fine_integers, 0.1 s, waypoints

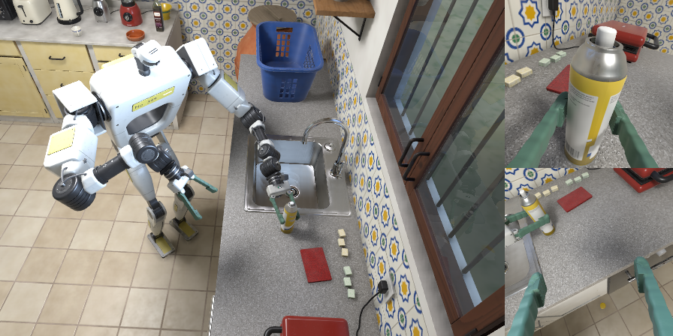R 649 -120 1160, 63 32 -71, 44 -90 -1, 124. L 850 165 1002, 88 -37 -31, -39 -92 -1, 53. Camera 1340 -581 2269, -47 48 -74, 68 73 4
64945,-11967,115994,-26789,-6122,-10957,12400,85046,16477,100158,23182,-4822,16915,5257

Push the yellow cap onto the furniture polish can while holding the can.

60734,-18414,115607,-27621,-5687,-10016,12400,85000,16490,100129,23264,-4779,16799,4800
